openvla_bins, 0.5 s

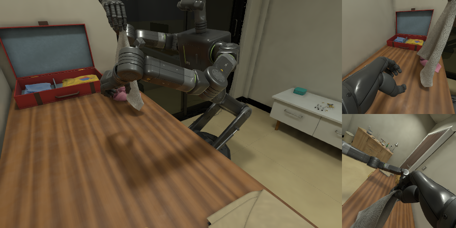R -202 -360 777, 21 96 15, 48 3 -88, 0, tips 17 40 125, 22 54 126, 3 49 126, -13 47 121, -28 49 109. L -191 -94 709, 7 41 91, 95 24 -18, 36, tips 15 -21 124, 21 -72 125, 4 -72 125, -12 -73 122, -27 -75 109. Base. Camera 471, 0 -86 -51

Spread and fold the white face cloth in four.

148 124 136 129 80 100 0 128 128 128 128 128 128 128 128 128 128 128 128 128 128 128 105 116 154 145 134 118 96 128 128 128 128 128 128 128 128 128 128 128 128 128 128 128 128 128 128
